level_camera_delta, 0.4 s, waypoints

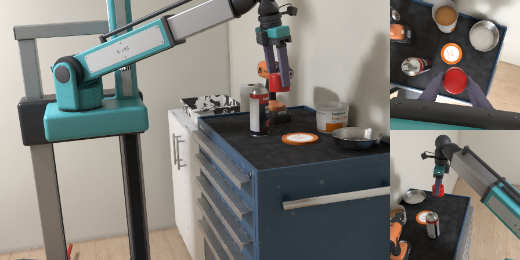R 244 263 1509, 15 99 4, 35 -1 -94, 62. Camera 470, -1 26 97, 100 5 0

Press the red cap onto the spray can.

R472477596501496501498
